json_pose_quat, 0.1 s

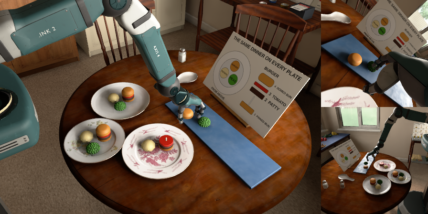R 664 -32 76, -1 0 -100, 100 -8 -1, 62, tips 15 9 124, 24 85 125, 7 85 126. Base. Camera 115 -616 817, 43 62 -65, 82 -57 0
{"arm": {"position": [0.664, -0.032, 0.076], "rotation": [0.003, -0.734, -0.679, 0.003], "gripper": 0.062, "thumb": [0.015, 0.009, 0.124], "index": [0.024, 0.085, 0.125], "middle": [0.007, 0.085, 0.126]}, "base": [0.000, 0.000, 0.000]}

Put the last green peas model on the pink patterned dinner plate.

{"arm": {"position": [0.700, -0.029, 0.068], "rotation": [0.000, -0.731, -0.682, 0.000], "thumb": [0.015, 0.008, 0.124], "index": [0.024, 0.086, 0.125], "middle": [0.007, 0.086, 0.126]}}
